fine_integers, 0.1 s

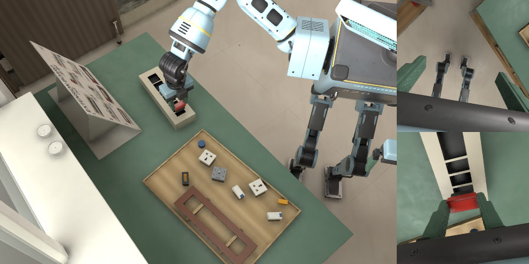R 248 -658 101, 0 -1 -100, -73 69 -1, 44. L 462 17 259, 0 0 -100, 0 -100 0, 110. Base. Camera 1002 -358 1204, -50 -16 -85, -23 97 -4
24796,-65751,10109,12361,-28792,181,4377,46167,1656,25948,31406,22,32,11000,0,0,0

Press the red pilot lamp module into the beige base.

24664,-65697,9409,12384,-28791,184,3380,46165,1655,25941,31407,19,31,11000,-14,13,-1
